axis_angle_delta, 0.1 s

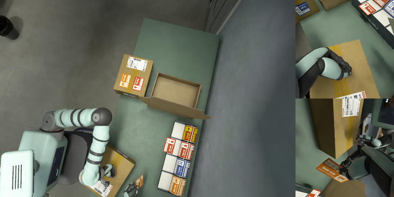R 550 -49 218, 45 62 -65, -89 37 -26, 0, tips 11 36 103, 17 42 106, 3 46 106. L 409 -18 193, 32 -56 -76, -13 -82 55, 0, tips 12 -35 104, 18 -42 105, 3 -41 105. Base. Camera 575 232 1270, -4 20 -98, 99 16 -1

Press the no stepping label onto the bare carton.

right position: -3.2 0.6 0.5; rotation: -0.80 0.60 -0.08 18.4; thumb: 0.3 1.0 -0.4; index: 0.0 -0.7 -0.3; middle: 0.1 -0.5 -0.3
left position: -2.9 -1.2 -0.5; rotation: -0.23 0.64 0.73 7.5; thumb: 0.1 -0.3 -0.1; index: -0.1 0.3 -0.1; middle: 0.0 0.0 0.0
base: 0.0 0.0 0.0
